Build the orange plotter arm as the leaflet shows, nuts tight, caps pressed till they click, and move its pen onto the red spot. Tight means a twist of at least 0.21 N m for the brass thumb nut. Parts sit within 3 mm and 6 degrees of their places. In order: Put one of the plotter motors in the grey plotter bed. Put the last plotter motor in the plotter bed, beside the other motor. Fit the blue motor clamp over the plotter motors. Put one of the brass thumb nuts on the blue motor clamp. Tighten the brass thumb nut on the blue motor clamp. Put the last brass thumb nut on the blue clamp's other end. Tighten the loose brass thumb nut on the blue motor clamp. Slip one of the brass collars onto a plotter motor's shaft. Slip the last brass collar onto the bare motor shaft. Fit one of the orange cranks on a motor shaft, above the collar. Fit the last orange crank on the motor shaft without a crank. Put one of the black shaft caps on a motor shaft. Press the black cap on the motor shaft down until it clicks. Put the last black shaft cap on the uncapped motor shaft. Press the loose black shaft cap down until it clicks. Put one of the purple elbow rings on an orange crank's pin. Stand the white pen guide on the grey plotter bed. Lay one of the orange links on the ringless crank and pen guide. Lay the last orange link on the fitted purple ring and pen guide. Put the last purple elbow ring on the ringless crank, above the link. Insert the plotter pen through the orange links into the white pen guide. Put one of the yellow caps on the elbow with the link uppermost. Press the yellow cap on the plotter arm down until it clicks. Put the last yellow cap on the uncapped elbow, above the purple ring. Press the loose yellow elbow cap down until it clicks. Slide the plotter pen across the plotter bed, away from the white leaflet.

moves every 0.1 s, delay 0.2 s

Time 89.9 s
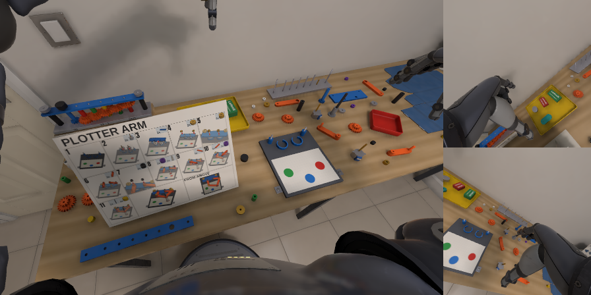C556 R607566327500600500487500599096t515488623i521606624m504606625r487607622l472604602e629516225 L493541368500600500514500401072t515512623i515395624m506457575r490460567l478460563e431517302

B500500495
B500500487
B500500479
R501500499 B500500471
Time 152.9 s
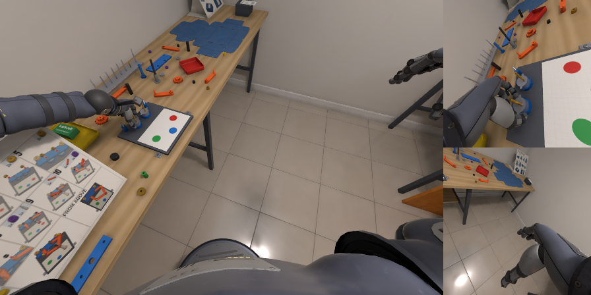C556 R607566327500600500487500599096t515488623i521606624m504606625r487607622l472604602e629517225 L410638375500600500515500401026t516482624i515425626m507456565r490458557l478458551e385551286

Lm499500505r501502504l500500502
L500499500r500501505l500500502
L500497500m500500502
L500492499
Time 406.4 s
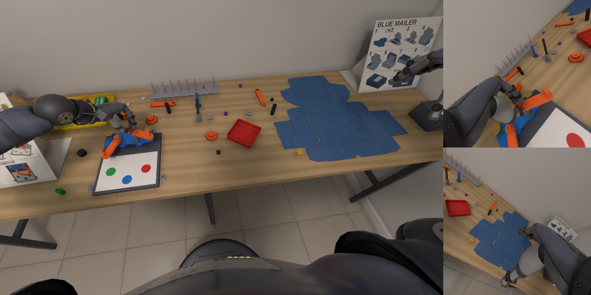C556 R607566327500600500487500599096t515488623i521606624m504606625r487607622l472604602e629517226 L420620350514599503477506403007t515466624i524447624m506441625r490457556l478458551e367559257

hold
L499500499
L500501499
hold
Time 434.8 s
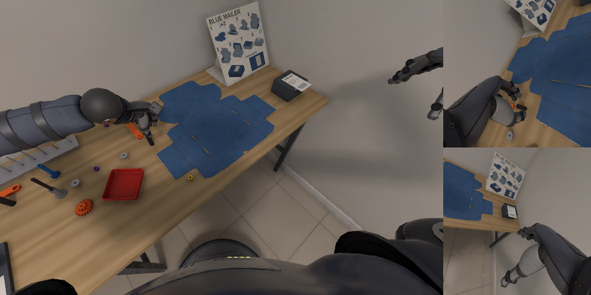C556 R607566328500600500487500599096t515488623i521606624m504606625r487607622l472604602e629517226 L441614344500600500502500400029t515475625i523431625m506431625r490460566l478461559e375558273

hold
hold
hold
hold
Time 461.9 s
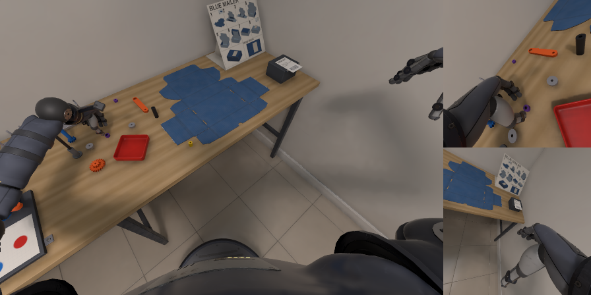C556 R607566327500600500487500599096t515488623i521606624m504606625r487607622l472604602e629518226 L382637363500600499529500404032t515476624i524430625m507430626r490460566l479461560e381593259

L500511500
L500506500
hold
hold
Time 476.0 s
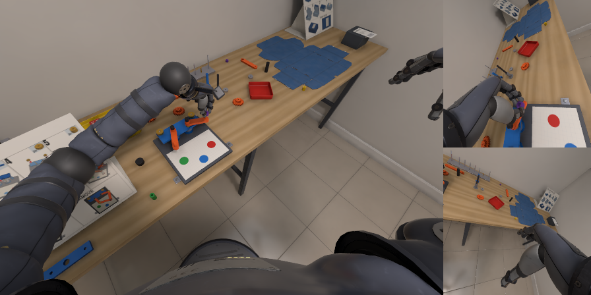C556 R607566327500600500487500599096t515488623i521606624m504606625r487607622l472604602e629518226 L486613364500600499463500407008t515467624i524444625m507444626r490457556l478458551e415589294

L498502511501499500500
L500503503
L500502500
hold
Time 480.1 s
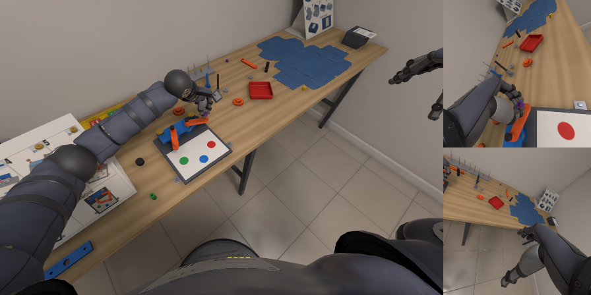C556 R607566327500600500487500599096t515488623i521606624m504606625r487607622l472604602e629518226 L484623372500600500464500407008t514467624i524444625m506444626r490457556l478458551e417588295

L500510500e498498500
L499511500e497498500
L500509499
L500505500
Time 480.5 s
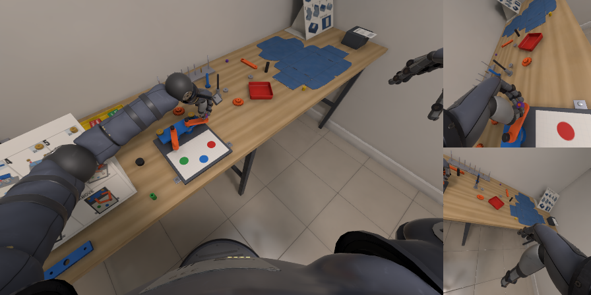C556 R607566327500600500487500599096t515488623i521606624m504606625r487607622l472604602e629518226 L484626372500600500464500407008t514467624i524444625m506444626r490457556l478458551e416588295

hold
hold
hold
Lt501493498i499504498m500504498
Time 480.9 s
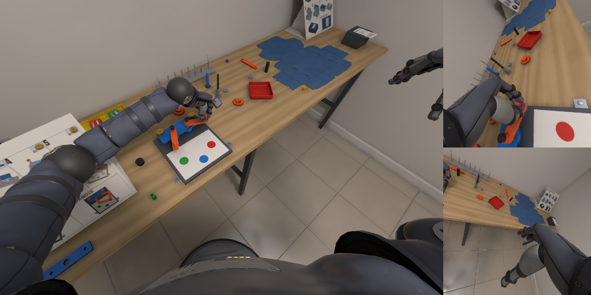C556 R607566327500600500487500599096t515488623i521606624m504606625r487607622l472604602e629518226 L484629372500600500464500407008t514467624i524444625m506444626r490457556l478458551e416588295

Lt500501500i500501500m500501500
Lt500501500i500498500m500498500
Lt500502500i500497500m500497500
Lt500503500i500496500m500496500
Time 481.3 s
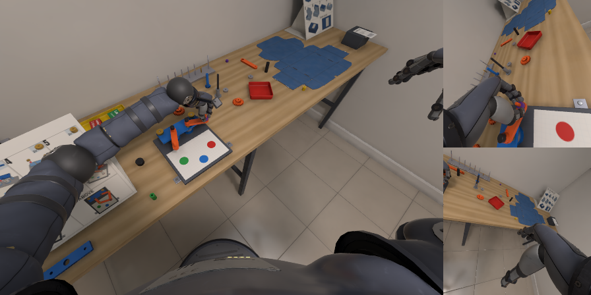C556 R607566327500600500487500599096t515488623i521606624m504606625r487607622l472604602e629518226 L484629372500600500464500407010t515469624i524444625m506444626r490457556l478458551e416588295

Lt500508500i500489500m500489500r500501502l500501501
Lt500506500r500504504l501503503
Lt500502500i500493500r500501505l500502504
Li500498500r500501503l501501506
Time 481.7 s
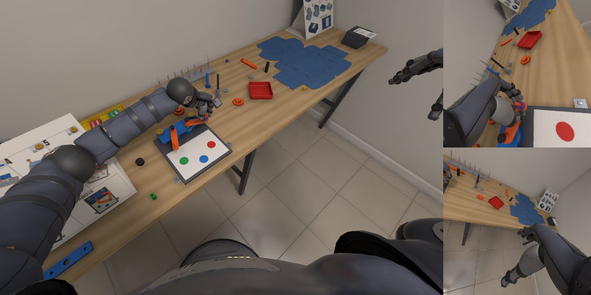C556 R607566327500600500487500599096t515488623i521606624m504606625r487607622l472604602e629518226 L484629372500600500464500407024t514475624i524436625m506436626r490457557l478458551e416588295

Lr500500506l501501505
L500499500
L500497500r500500504l500500502
L500493500r500500502
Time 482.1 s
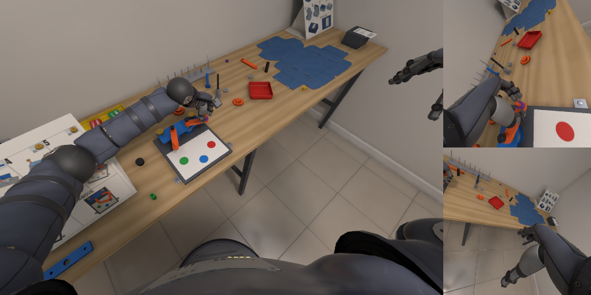C556 R607566327500600500487500599096t515488623i521606624m504606625r487607622l472604602e629518226 L484629372500600500464500407029t514475624i524432625m506431626r490460563l479461558e416588295

L499489500l500500501
L500484500
L500481499
L500483499
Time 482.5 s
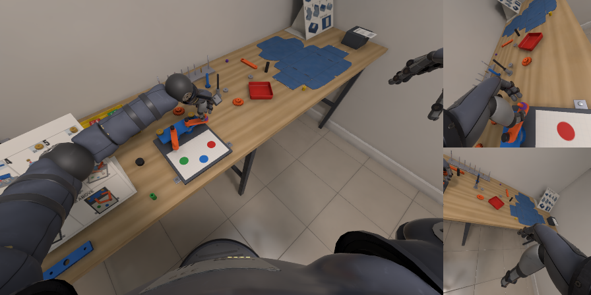C556 R607566327500600500487500599096t515488623i521606624m504606625r487607622l472604602e629518226 L484625372500600500464500407028t514475624i524432625m506431626r490460566l478461559e415587295

L500488500
L500493500
hold
L500499500
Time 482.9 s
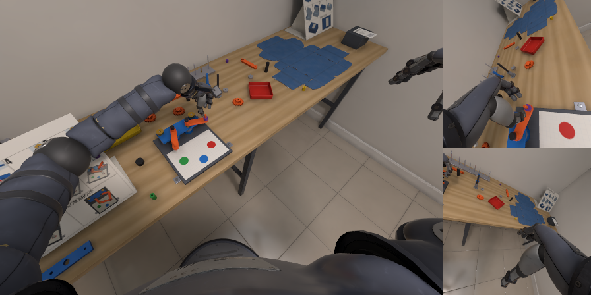C556 R607566327500600500487500599096t515488623i521606624m504606625r487607622l472604602e629518226 L484619372500600500464500407028t514475624i524432625m506431626r490460566l478461559e415583297

hold
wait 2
L495496499500499500500t501503500i500497500m500497500
L486492498500497500500
L472487495500493500500
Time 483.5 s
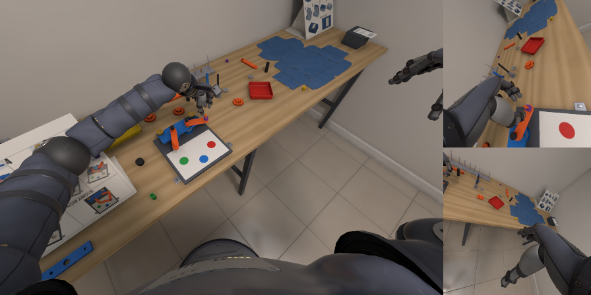C556 R607566327500600500487500599096t515488623i521606624m504606625r487607622l472604602e629518226 L484618371500600500464500407029t514475624i524431625m506431626r490460566l478461559e415583297

L458484492500490500500t500501500e473497488
L450484490500489500500e468498483
L446485489499488500500
L445485489499487500500
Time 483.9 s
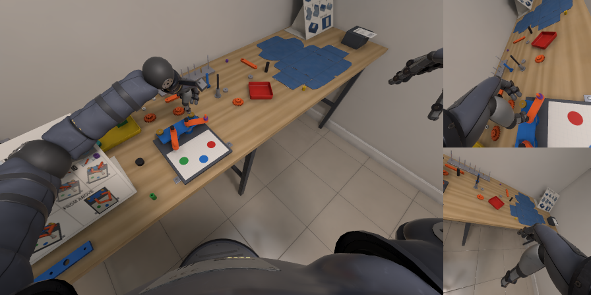C556 R607566327500600500487500599096t515488623i521606624m504606625r487607622l472604602e629518226 L470612369500600501476501403034t515478624i524429625m506428626r490460566l478461559e406582294

L445485490500487500500
L445485490500488500500
L445484489499488500500e474492478
L444484489499487501500
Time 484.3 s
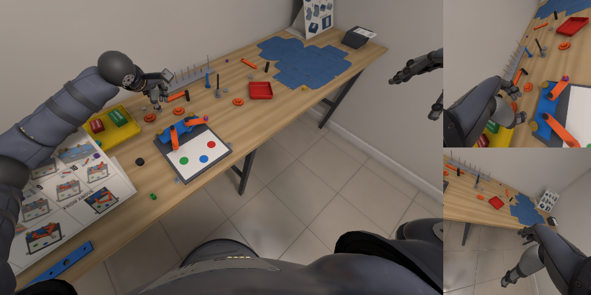C556 R607566327500600500487500599096t515488623i521606624m504606625r487607622l472604602e629518226 L445605364500600501495501400034t515478624i524429625m506428626r490460566l478461559e391578284

L445485490499487500500
L445484490500487500500
L445485490500487501500
L445484490500487500500
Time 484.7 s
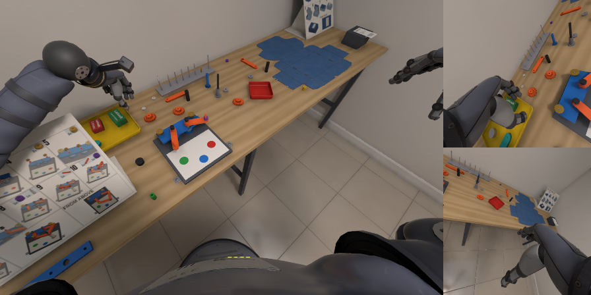C556 R607566327500600500487500599096t515488623i521606624m504606625r487607622l472604602e629518226 L423599360500600500512500401034t515478624i524429625m506428626r490460566l478461559e380574274

L445484489500488500500
L445484489499488500500
L445485490499487500500
L445484490500487501500
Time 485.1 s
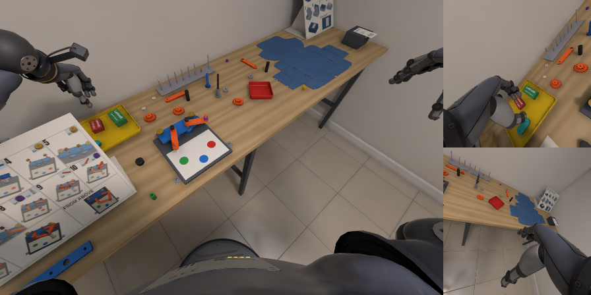C556 R607566327500600500487500599096t515488623i521606624m504606625r487607622l472604602e629518226 L396591355500600500534500406034t515478624i524429625m506428626r490460566l478461559e371568263

L445484490500487501500
L445485489500487500500
L445485489500487500500
L445484490500487501500
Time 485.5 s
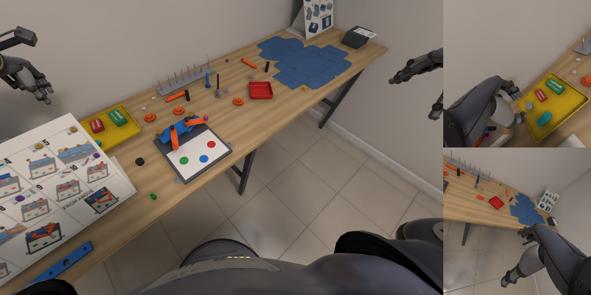C556 R607566327500600500487500599096t515488623i521606624m504606625r487607622l472604602e629518226 L371584350500600500552500415034t515478624i524429625m506428626r490460566l478461559e367563256

L445485490500488501500
L445485490500488501500
L447485490500487501500
L455489491500489500500
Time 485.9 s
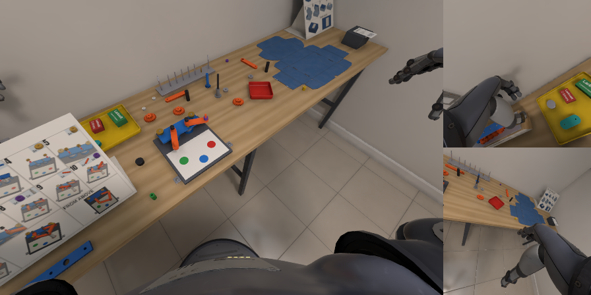C556 R607566327500600500487500599096t515488623i521606624m504606625r487607622l472604602e629518226 L349578346501600500566499425034t515478624i524429625m506428626r490460566l478461559e365559253

L465494493500492500500
L480499496500495501500
L492501499
hold
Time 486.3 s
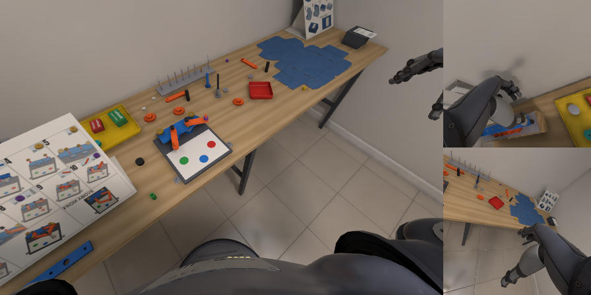C556 R607566327500600500487500599096t515488623i521606624m504606625r487607622l472604602e629518226 L328573342501600500578499437034t515478624i524429625m506428626r490460566l478461559e366556255

hold
hold
L500501500
B500500501
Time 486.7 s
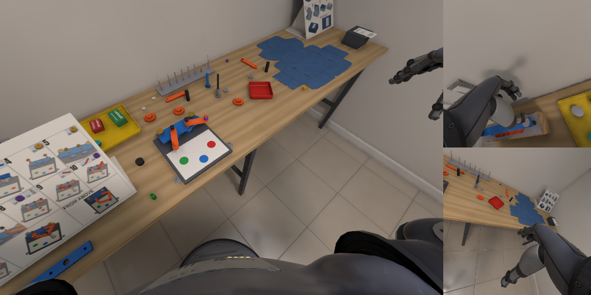C556 R607566327500600500487500599096t515488623i521606624m504606625r487607622l472604602e629518226 L327574342500600500578500438034t515478624i524429625m506428626r490460566l478461559e366556255

B500500509
B500500523
L499500499 B500500539
R498499500 L498500498 B500500551
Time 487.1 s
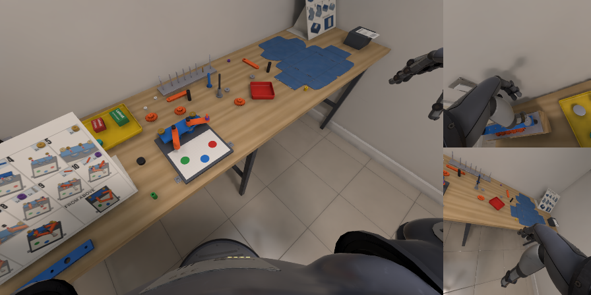C556 R607566327500600500487500599096t515488623i521606624m504606625r487607622l472604602e629518224 L327574342500600499578500438034t515478624i524429625m506428626r490460566l478461559e366556256

R497499501 B500500561
L499500499 B500500567
L499500499 B500500568
B500500565
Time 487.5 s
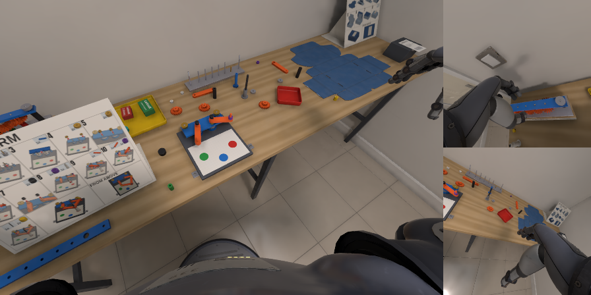C556 R607566328500600500487500599096t515488623i521606624m504606625r487607622l472604602e630518223 L327574342500600499578500438034t515478624i524429625m506428626r490460566l478461559e367556258

B500500559
B500500549
L501500501 B500500536
R502500499 L502499501 B500500521
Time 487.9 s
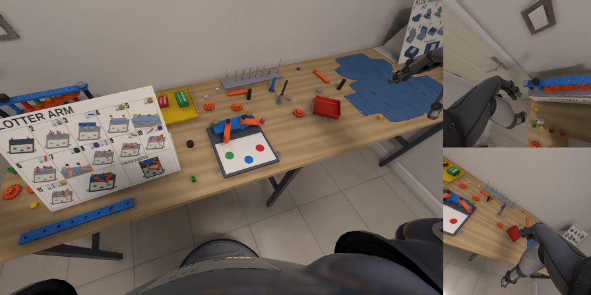C556 R607566328500600500487500599096t515488623i521606624m504606625r487607622l472604602e630518224 L326574341500600500578500438034t515478624i524429625m506428626r490460566l478461559e366556257

L503499501
R502501499 L503499502
hold
R500500500
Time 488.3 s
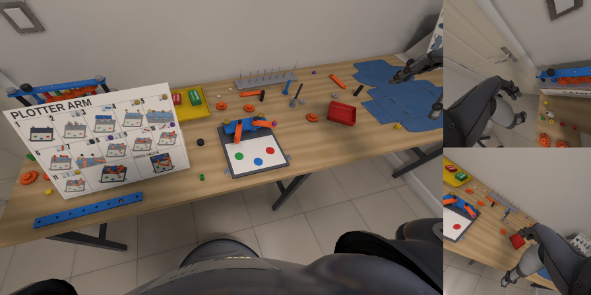C556 R607566328500600500487500599096t515488623i521606624m504606625r487607622l472604602e629518226 L327574342500600500578500438034t515478624i524429625m506428626r490460566l478461559e366556254

hold
hold
hold
hold
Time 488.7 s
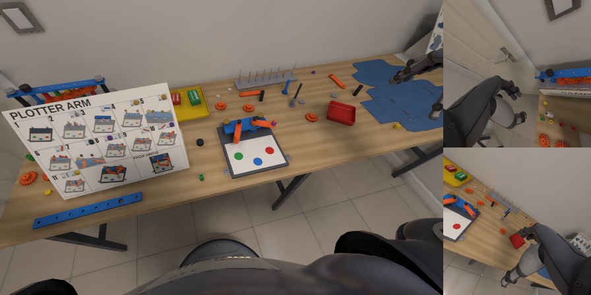C556 R607566327500600500487500599096t515488623i521606624m504606625r487607622l472604602e629518226 L327574342500600500578500438034t515478624i524429625m506428626r490460566l478461559e366556255

L500503500
L500510500
L500524499
L500538499
L499549499
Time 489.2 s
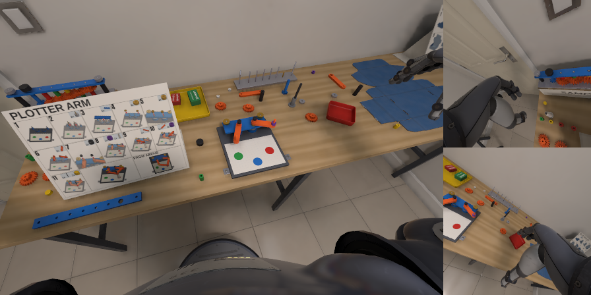C556 R607566327500600500487500599096t515488623i521606624m504606625r487607622l472604602e629518226 L327576342500600499578500438034t515478624i524429625m506428626r490460566l478461559e365556254

L499555500
L500557500
L500555499
L500548499
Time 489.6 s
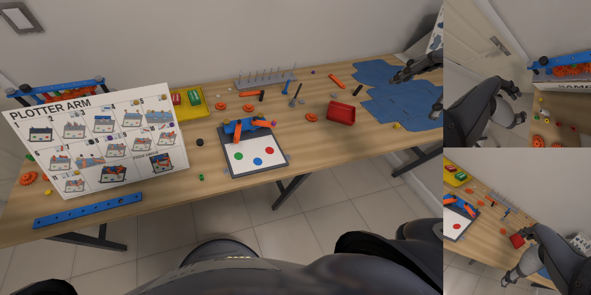C556 R607566327500600500487500599096t515488623i521606624m504606625r487607622l472604602e629518226 L327593342500600499578500438034t515478624i524429625m506428626r490460566l478461559e365562249

L501539499
L500526499
L500513500
hold
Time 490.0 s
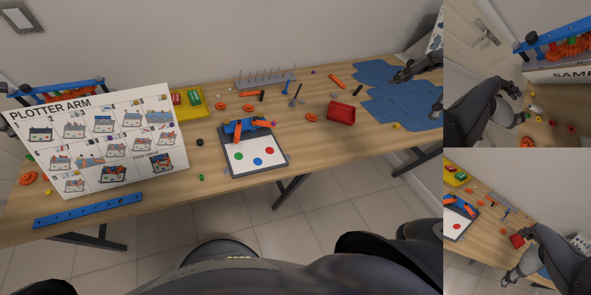C556 R607566327500600500487500599096t515488623i521606624m504606625r487607622l472604602e629518226 L327616342500600499578499438034t515478624i524429625m506428626r490460566l478461559e365568248

hold
hold
L500500500500499500500
hold
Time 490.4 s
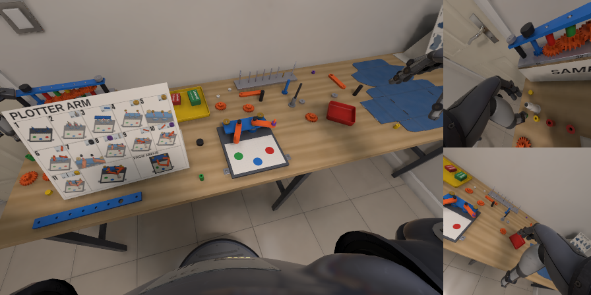C556 R607566327500600500487500599096t515488623i521606624m504606625r487607622l472604602e629518226 L327621342500600500578500438034t515478624i524429625m506428626r490460566l478461559e366569248

hold
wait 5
L501504501
L502509503
L502517504
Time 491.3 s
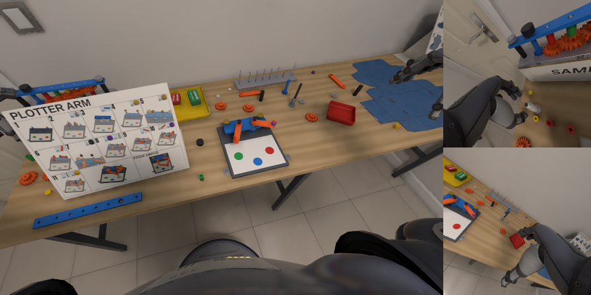C556 R607566327500600500487500599096t515488623i521606624m504606625r487607622l472604602e629518226 L327622342500600500579500438034t515478624i524429625m506428626r490460566l478461559e366569248

L502523503
L502524502
L500520501
L500513500
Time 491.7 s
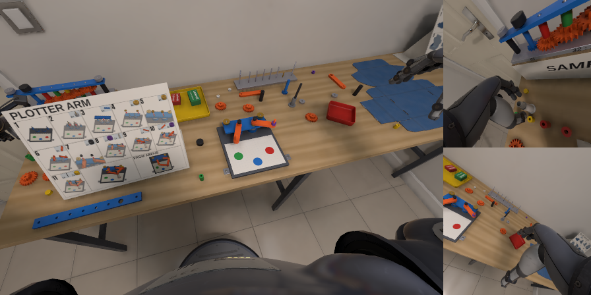C556 R607566327500600500487500599096t515488623i521606624m504606625r487607622l472604602e629518226 L328630343500600499579499438034t515478624i524429625m506428626r490460566l478461559e367572250

L500506500
L500502500
hold
hold
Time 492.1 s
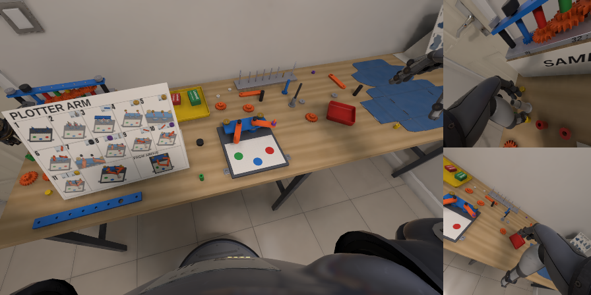C556 R607566327500600500487500599096t515488623i521606624m504606625r487607622l472604602e629518226 L328635343500600500579500438034t515478624i524429625m506428626r490460566l478461559e368574251

hold
Lt500495500i500505500m500506500
hold
Li500505500m500506499
Lt500496500i500506500m500506499
Li500505500m500506500
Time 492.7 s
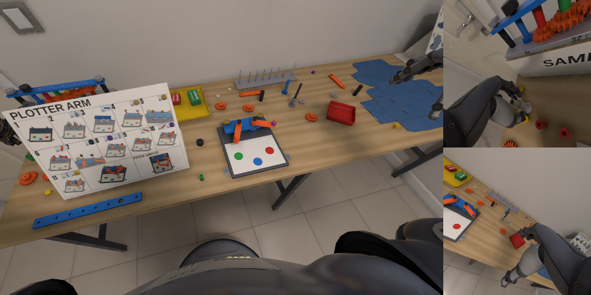C556 R607566327500600500487500599096t515488623i521606624m504606625r487607622l472604602e629518226 L328635343500600500579500438029t515476624i524431626m506431626r490460566l478461559e368574251

Lt500496500i500506500
Lt500496500i500506500m500505500
Lt500501500i500506500m500501500
Li500506500
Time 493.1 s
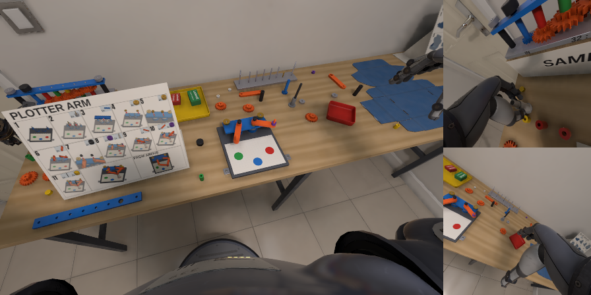C556 R607566327500600500487500599096t515488623i521606624m504606625r487607622l472604602e629518226 L328635343500600500579500438017t515471624i524438626m506439626r490460566l478461559e368574251

Lt500496499i499502499m500502499
Lt501488497i499502498m500505498r500500498l500499498
Lr500500497l501500497
Li499504499l501499497
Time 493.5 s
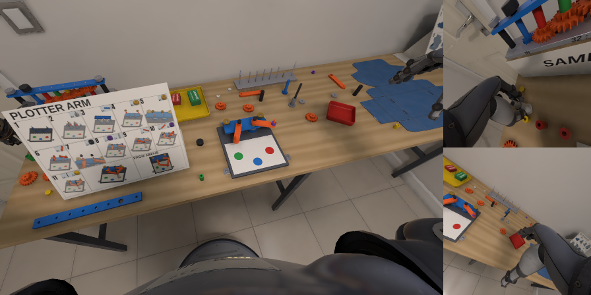C556 R607566327500600500487500599096t515488623i521606624m504606625r487607622l472604602e629518226 L328635343500600500579500438015t515472624i524444626m506440626r490460566l478461559e368574251

Lt500490498i499505499m499506498r500500497l501499497
Lr500500497
Li499505498l500500498
Lt501489497r500500497l500500498
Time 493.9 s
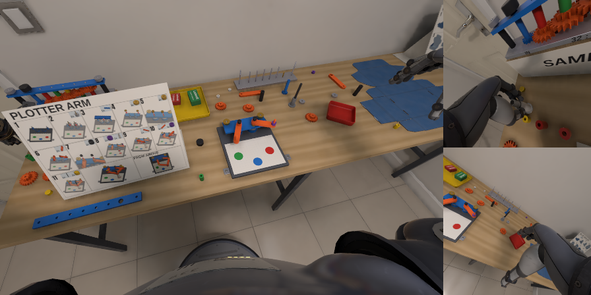C556 R607566327500600500487500599096t515488623i521606624m504606625r487607622l472604602e629518226 L328635343500600500579500438013t516469624i524442626m506441625r490460563l479460556e368574251

L500496499i499505498l500500498
L500489499t500488496r500499497l500499498
L500478500m500506497l500499498
L500465500r500499498
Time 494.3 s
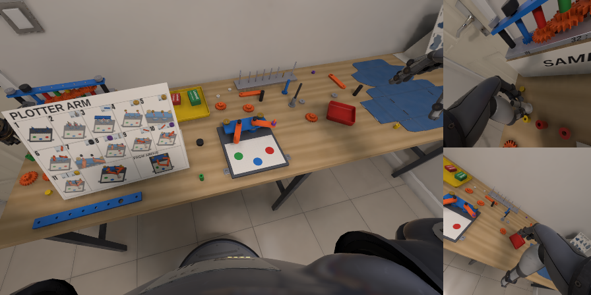C556 R607566327500600500487500599096t515488623i521606624m504606625r487607622l472604602e629518226 L328634343500600500579500438012t516469624i524442625m506441626r490460559l479460553e368574251

L502457501500501500500
L507455504501503501500
L518458509501506501500i499506498r499499499l500499499
L529462514500509501500
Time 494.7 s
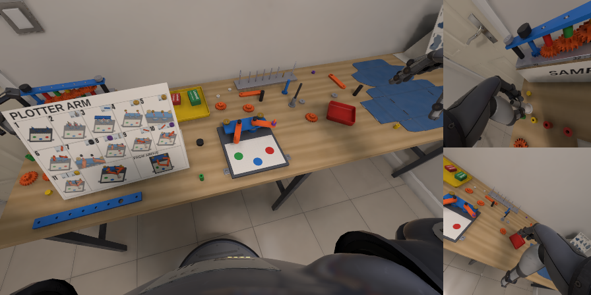C556 R607566327500600500487500599096t515488623i521606624m504606625r487607622l472604602e629518226 L328623343500600500579500438012t515469624i524442625m506441625r490459557l478459552e366569249

L538465519501511502500t500488497r500499499
L543466521502513503500t500487497m500507497
L544467521501514502500
L544467522501514502500t501487496r500499500
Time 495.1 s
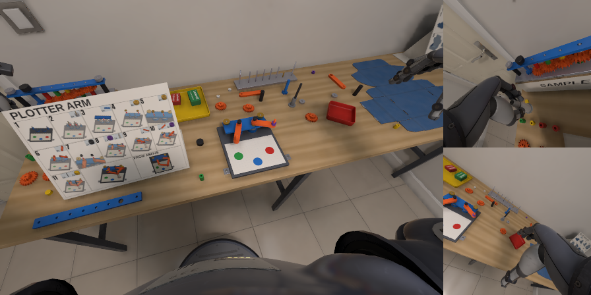C556 R607566327500600500487500599096t515488623i521606624m504606625r487607622l472604602e629518226 L340603349497600502570503429012t515469624i524443625m506441625r490458556l478458551e366565251

L545467522502514502500t501486496
L545468522502514502500i498506498
L544468522502514502500
L544468521502514501500
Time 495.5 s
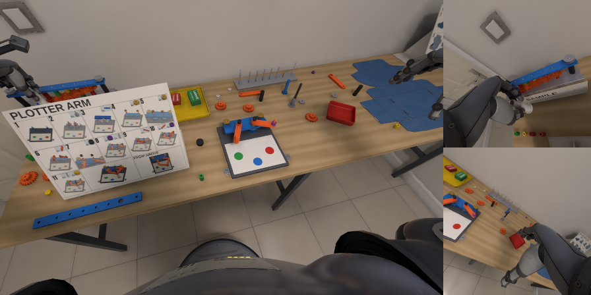C556 R607566327500600500487500599096t515488623i521606624m504606625r487607622l472604602e629518226 L360588359494600505553508415012t515469624i524442625m506441625r490457556l478458551e368563258

L546472519502514501500
L549478518501513500500
L552487515500512499500e516499525
L555495512499512498500e518503525
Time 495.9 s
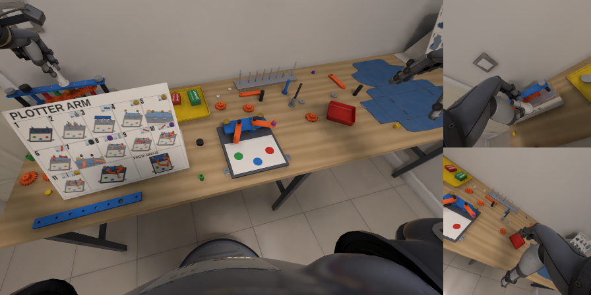C556 R607566327500600500487500599096t515488623i521606624m504606625r487607622l472604602e629518226 L380574369493599510533511406012t515469624i523442625m506441625r490457556l478458551e373560269

L557500511498511497500
L558501510498511497500
L558501510497511498500
L558501510497511498500
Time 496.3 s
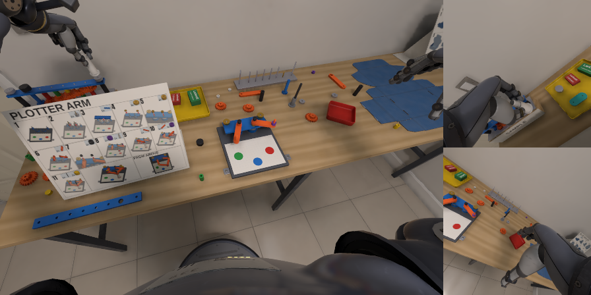C556 R607566327500600500487500599096t515488623i521606624m504606625r487607622l472604602e629518226 L401571374497600509518510402012t515469624i523442625m506441625r490457556l478458551e381560280

L558501510497511498500
L558501510497511498500
L544501507498509498500
L520500503
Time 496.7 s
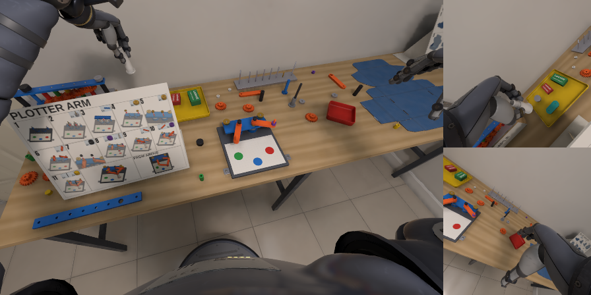C556 R607566327500600500487500599096t515488623i521606624m504606625r487607622l472604602e629518226 L428571378501600505501505400012t515469624i523442625m506441625r490457556l478458551e391559291

hold
L498500499
hold
Lt499486496
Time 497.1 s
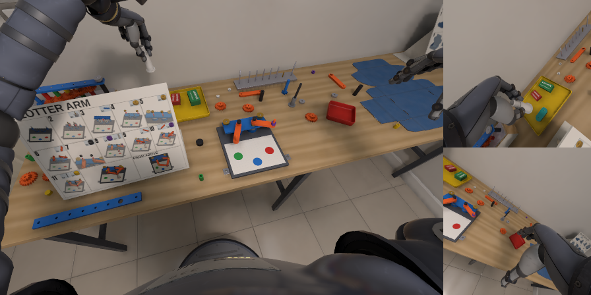C556 R607566327500600500487500599096t515488623i521606624m504606625r487607622l472604602e629518225 L443572381503600502491502400012t516469624i523442625m506441625r490457556l478458551e397558295

L505500501499501500500
L525500505498505500500e518500511
L547501508498509499500e532497520
L559502510497511499500e539494521
